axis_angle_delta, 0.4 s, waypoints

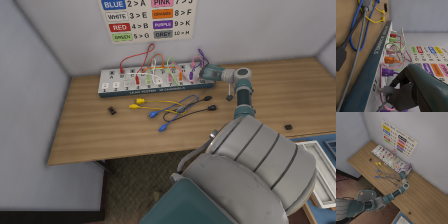R 417 -641 82, 69 -42 -59, 64 73 23, 2, tips 13 34 125, 16 58 126, 7 45 63, -10 43 56, -22 42 50. Base. Head -45 57. Camera 100 -55 692, 38 -38 -84, -71 -71 0

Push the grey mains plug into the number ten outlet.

position: 0.2 -0.3 -0.2; gripper: 0.0; thumb: 0.5 2.9 -1.2; index: 0.6 -3.0 -1.5; middle: 0.0 0.0 0.0; ring: 0.0 -0.1 0.0; little: 0.1 0.0 0.0
base: 0.0 0.0 0.0
